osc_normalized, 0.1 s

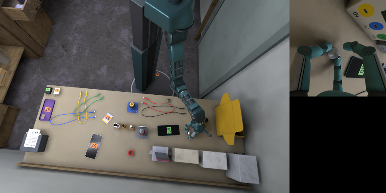R 533 -282 22, 12 -53 -84, -75 -60 27, 31, tips 0 -24 152, 20 12 153, -22 12 152. Base. Camera 310 -538 1072, -19 23 -95, 76 65 1

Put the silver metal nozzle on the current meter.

[-0.002, 0.004, 0.003, 0.000, 0.000, 0.000, 0.80, 0.000, 0.022, -0.007, -0.023, -0.013, -0.014, 0.022, -0.014, -0.013, 0.000, 0.000, 0.000]
